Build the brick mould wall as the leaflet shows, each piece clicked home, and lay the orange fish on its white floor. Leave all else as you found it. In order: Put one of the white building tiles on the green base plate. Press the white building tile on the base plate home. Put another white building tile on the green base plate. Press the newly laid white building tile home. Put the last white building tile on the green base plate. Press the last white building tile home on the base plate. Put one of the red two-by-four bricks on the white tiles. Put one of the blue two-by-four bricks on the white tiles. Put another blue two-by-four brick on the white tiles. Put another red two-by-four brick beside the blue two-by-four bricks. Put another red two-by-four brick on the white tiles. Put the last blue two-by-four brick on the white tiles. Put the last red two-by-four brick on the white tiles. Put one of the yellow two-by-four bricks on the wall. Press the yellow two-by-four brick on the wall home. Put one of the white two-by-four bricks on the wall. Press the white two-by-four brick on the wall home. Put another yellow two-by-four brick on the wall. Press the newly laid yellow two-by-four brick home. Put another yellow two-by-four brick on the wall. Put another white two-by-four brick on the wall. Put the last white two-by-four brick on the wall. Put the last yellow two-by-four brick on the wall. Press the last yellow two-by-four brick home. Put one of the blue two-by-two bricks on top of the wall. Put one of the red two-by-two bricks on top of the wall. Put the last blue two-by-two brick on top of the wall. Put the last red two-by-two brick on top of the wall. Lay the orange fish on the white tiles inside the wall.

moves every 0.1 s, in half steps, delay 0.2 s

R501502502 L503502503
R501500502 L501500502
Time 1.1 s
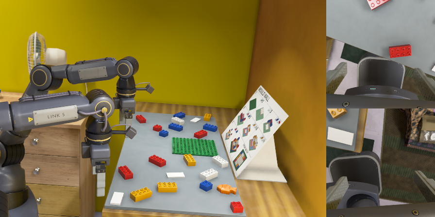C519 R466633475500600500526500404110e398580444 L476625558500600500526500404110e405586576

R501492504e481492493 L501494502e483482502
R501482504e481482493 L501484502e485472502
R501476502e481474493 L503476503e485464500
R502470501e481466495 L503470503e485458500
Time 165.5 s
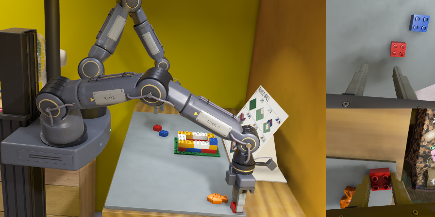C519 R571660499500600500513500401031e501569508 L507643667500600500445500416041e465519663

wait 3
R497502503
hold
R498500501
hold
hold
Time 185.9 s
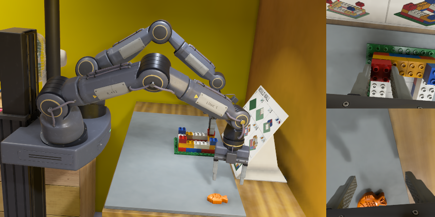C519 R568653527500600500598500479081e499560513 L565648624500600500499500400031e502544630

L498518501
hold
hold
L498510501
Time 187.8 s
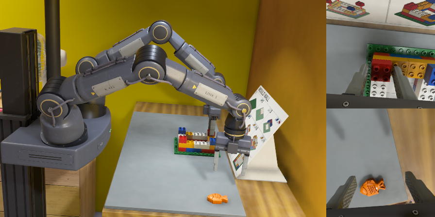C519 R567640523500600500598500479081e495553511 L565649625500600500499500400041e502544631

R495456486
R498478493
hold
R498500501
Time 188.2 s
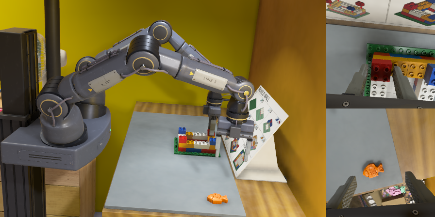C519 R566626519500600500598500479081e491547509 L565649625500600500499500400041e502544631

hold
R496504499 L498498499
R491520494500494500500 L498480499
R483538487500488500500 L499460504
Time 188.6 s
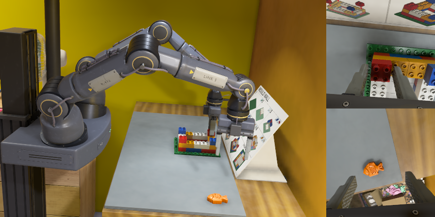C519 R566625518500600500598500479081e491546509 L565649625500600500499500400041e502544631

R474560482500482500500 L498458529
R469578477500476500500 L501468558
R468584475500476500500 L502484583
R473582478501480498500 L504494599
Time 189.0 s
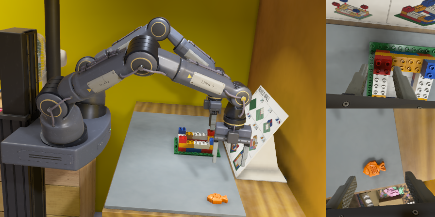C519 R563633516500600500599500487081e490547506 L565642627500600500499500400041e500540632

R481566487501486498500 L502500606
R489548495500492500500 L501502610
R496522499 L501504602
L501506596
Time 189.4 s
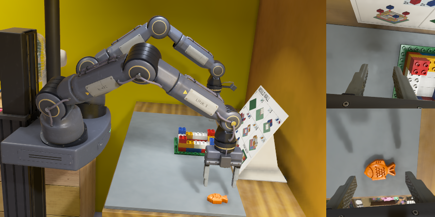C519 R558650511500600500600500502081e491552501 L566639648500600500499500400041e499541643

L501516571
L501524542
L500518516
hold
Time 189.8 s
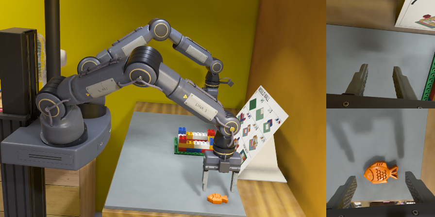C519 R558653511500600500600500504081e492553501 L567641668500600500499500400041e500545653

hold
hold
R498516499
R498532499500498500500
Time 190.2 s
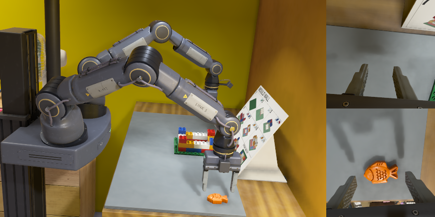C519 R558653511500600500600500503081e492553501 L567643670500600500499500400041e501546654

R498536499
R498532499500500500480
R498520499
R498510499
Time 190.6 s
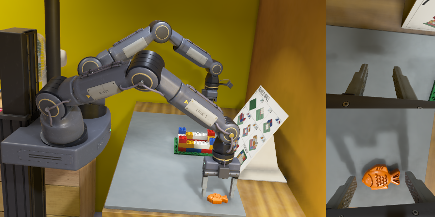C519 R558659511500600500600500504081e493556501 L567643670500600500499500400041e501546654

hold
hold
hold
hold
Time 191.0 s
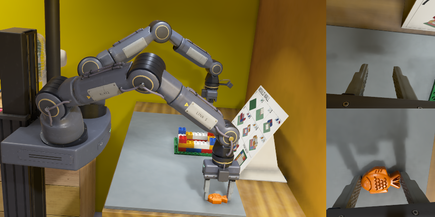C519 R558661511500600500600500504064e494558501 L567643670500600500499500400041e501546654

R498482499
R498460501
R497440510
R497432520
R495434540
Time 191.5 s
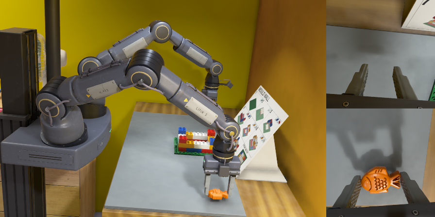C519 R558655511500600500600500504064e493555501 L567643670500600500499500400041e501546654

R492444560
R490464582500502500500
R489486594e507490537
R491498601
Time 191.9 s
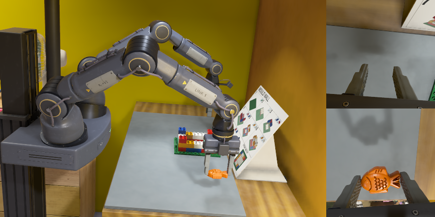C519 R557642522500600500600500504064e490547505 L567643670500600500499500400041e501546654

R492500599500502500500
R489500601
R490502599
R490502599502502501500
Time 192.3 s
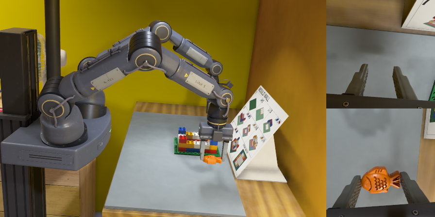C519 R555640544500600499600500502064e492545514 L567643670500600500499500400041e501547654

R491500601
R490502599501502498500
R490502599
R489500601
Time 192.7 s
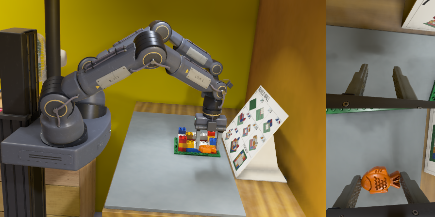C519 R553641566500600500600500501064e494546527 L567643670500600500499500400041e501546654

R490500599502502501500
R489500601
R490502599500502500500
R491502595
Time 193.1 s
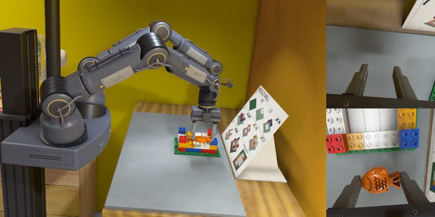C519 R551641589500600500600500500064e496549541 L567643670500600500499500400041e501546654

R490502589
R493508564501502498500
R494514538
R496510515
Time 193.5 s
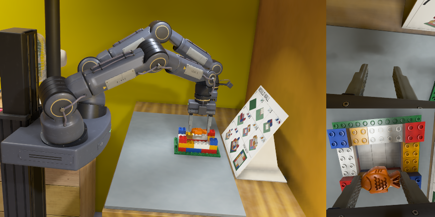C519 R550641609500600500600500499064e496556557 L567643670500600500499500400041e501546654

hold
hold
hold
hold
hold
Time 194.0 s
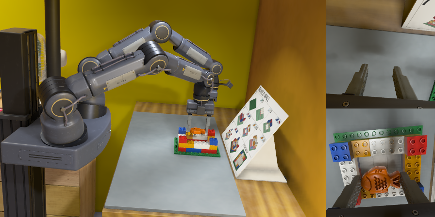C519 R549643613500600500600500498064e496559561 L567643670500600500499500400041e501546654

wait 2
R499518498
R501536498
R501548498
R498548499
R496542499
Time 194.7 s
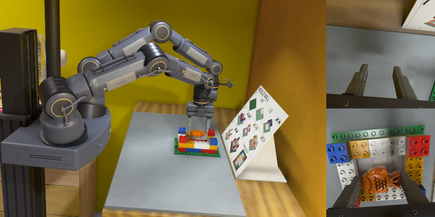C519 R549647613500600500600500498064e496561562 L567643670500600500499500400041e501546654

R496534499
R499524498
R499518498
hold
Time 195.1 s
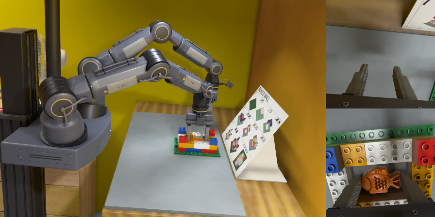C519 R549656613500600500600500498064e498566563 L567643670500600500499500400041e501546654

hold
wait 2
R498500499500500500510
R498500499500500500505
hold
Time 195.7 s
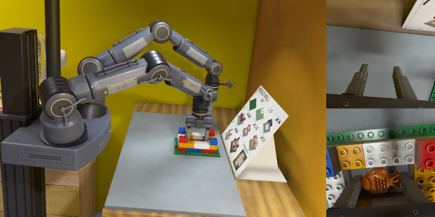C519 R550658613500600500600500498064e498567563 L567643670500600500499500400041e501546654

hold
hold
hold
hold
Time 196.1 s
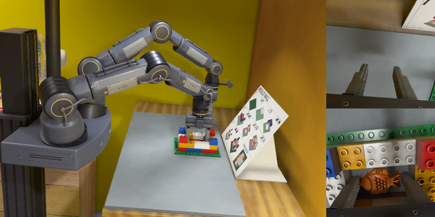C519 R550658613500600500600500498069e498567563 L567643670500600500499500400041e501546654

hold
R497482497
R497462497
R497444497
R495436496
R494428490
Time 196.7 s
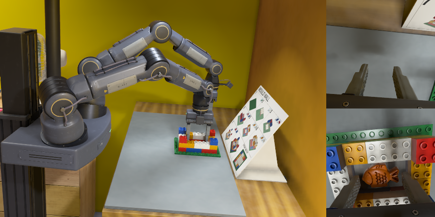C519 R549652613501600500600499498069e497564562 L567643670500600500499500400041e501546654

R489430478
R483436462
R476448444
R467466425
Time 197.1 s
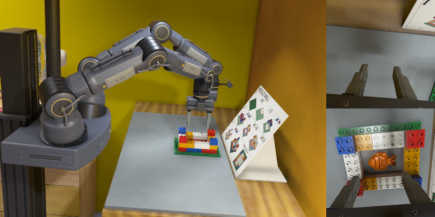C519 R548637610501600500600499498069e495555559 L567643670500600500499500400041e501546654

R460484412
R461496408
R461500408
R460502410
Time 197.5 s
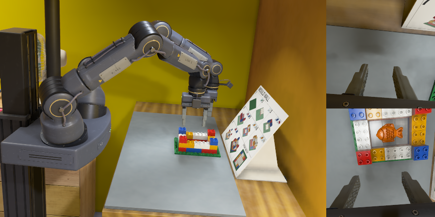C519 R541630593501600500600499498069e490541545 L567643670500600500499500400041e501547654

R462504417
R472510436
R481514462
R491512481
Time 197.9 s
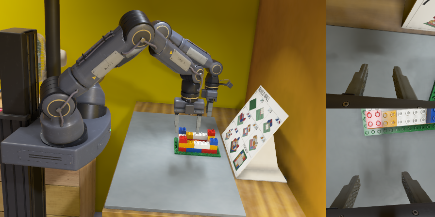C519 R533631575501600500600499498069e484532531 L567643670500600500499500400041e501547654

hold
hold
R498500499
hold
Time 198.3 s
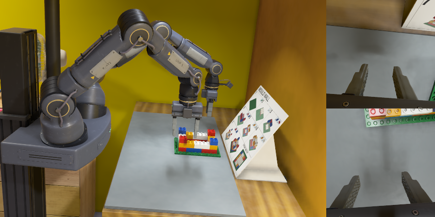C519 R532632571500600500600500498069e483531528 L567643670500600500499500400041e501547654

hold
hold
hold
hold
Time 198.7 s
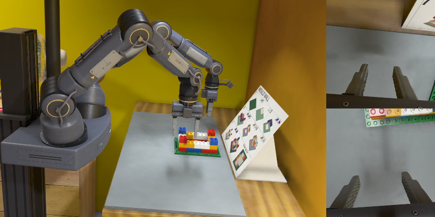C519 R532632571500600500600500498069e483531528 L567643670500600500499500400041e501547654

hold
hold
hold
hold
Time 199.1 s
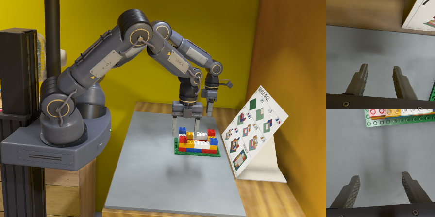C519 R532632571500600500600500498069e483531528 L567643670500600500499500400041e501547654

done
